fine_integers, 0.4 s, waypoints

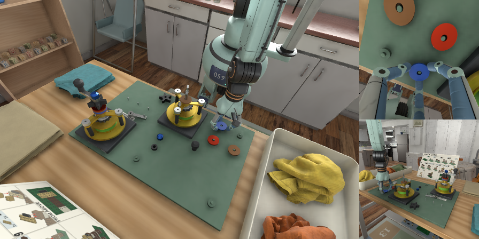R 330 101 30, 1 0 -100, 0 -100 0, 38, tips 0 -27 146, 24 13 146, -23 13 146. Base. Camera 821 136 553, -60 -27 -75, -49 87 8
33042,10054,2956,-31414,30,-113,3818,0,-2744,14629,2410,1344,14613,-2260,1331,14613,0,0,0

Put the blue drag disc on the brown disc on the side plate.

33335,8936,8053,-31414,18,-116,2305,0,-1743,14278,1111,655,14062,-1000,583,14098,2,9,2
